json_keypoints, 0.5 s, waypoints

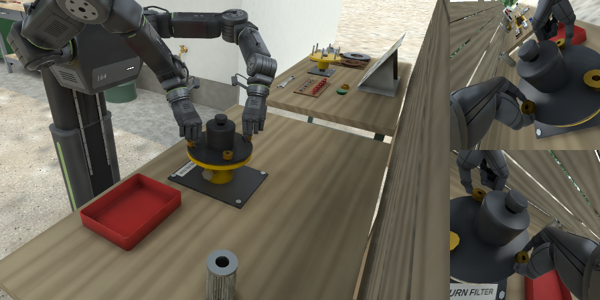R 452 -52 137, 0 0 -100, 90 -43 0, 11, tips 14 23 104, 13 57 105, 5 37 60, -9 34 54, -18 33 49. L 566 63 137, 0 3 -100, -29 96 2, 11, tips 12 -23 104, 13 -57 105, 6 -36 60, -8 -33 53, -18 -33 48. Base. Camera 906 -682 572, -42 75 -51, 86 51 4
{"right": {"points": [451.7, -52.5, 257.2, 437.4, -45.7, 137.2, 465.7, -59.2, 137.2], "thumb": [14.0, 22.7, 104.4], "index": [12.6, 56.5, 105.0], "middle": [5.2, 36.6, 60.1], "ring": [-8.7, 33.9, 54.1], "little": [-17.5, 32.9, 48.7]}, "left": {"points": [566.0, 59.6, 257.0, 561.5, 77.4, 137.4, 570.5, 48.1, 136.7], "thumb": [11.7, -23.3, 103.6], "index": [12.5, -56.7, 105.3], "middle": [5.6, -36.3, 60.0], "ring": [-7.9, -33.4, 53.4], "little": [-17.9, -32.5, 48.3]}, "base": [0.0, 0.0, 0.000]}

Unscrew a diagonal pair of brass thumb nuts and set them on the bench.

{"right": {"points": [452.3, -54.0, 257.6, 443.1, -59.3, 137.6, 459.8, -48.2, 137.5], "thumb": [13.6, 38.8, 99.6], "index": [15.0, 41.2, 100.5], "middle": [5.2, 36.6, 56.8], "ring": [-8.6, 33.9, 51.4], "little": [-17.5, 33.0, 46.4]}, "left": {"points": [565.5, 59.9, 258.3, 555.2, 63.0, 138.3, 574.5, 57.9, 138.2], "thumb": [14.6, -37.4, 99.7], "index": [14.8, -40.8, 100.3], "middle": [5.6, -36.3, 56.4], "ring": [-7.9, -33.4, 50.6], "little": [-17.3, -33.0, 45.0]}}
